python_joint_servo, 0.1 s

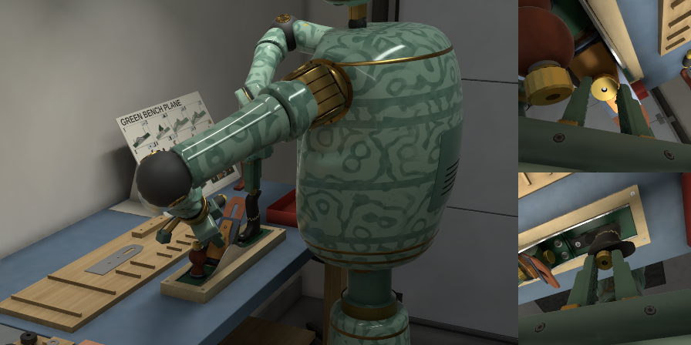R joints 104 19 -117 124 104 -77 134, 350 -60 1037, 1 0 -100, -15 -99 -1, 18. L joints 61 60 -96 121 97 -35 99, 351 116 970, 0 -71 -70, 70 -50 51, 31. Torso joints 452. Base. Camera -441 1504 1616, 42 -86 -30, -90 -44 0
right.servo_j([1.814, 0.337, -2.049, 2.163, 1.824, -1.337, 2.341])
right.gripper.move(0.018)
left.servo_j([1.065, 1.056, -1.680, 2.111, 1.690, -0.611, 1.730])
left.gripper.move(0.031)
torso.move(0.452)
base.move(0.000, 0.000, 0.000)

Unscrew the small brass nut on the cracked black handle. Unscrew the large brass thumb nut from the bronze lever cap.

right.servo_j([1.755, 0.365, -2.004, 2.161, 1.814, -1.393, 1.822])
right.gripper.move(0.000)
left.servo_j([1.063, 1.052, -1.682, 2.107, 1.696, -0.604, 1.764])
left.gripper.move(0.000)
